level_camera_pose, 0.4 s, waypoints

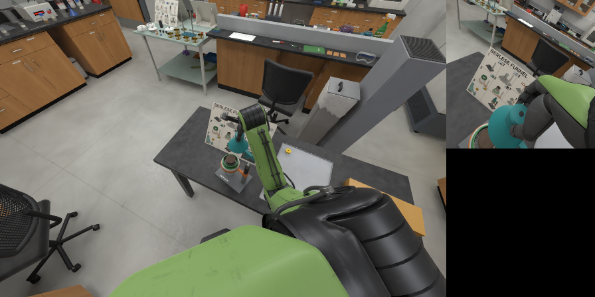R 75 517 425, -15 99 -4, 32 9 94, 34, tips 15 21 124, 23 69 125, 6 70 125, -10 43 56. Base. Camera 877, 0 83 56, 100 0 0
R519629356485599496532509594034t500500500i500500500m500500500r500500500 B500500500

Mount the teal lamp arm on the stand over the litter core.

R511629352482598493519511598019t504537487i498482494m499483493
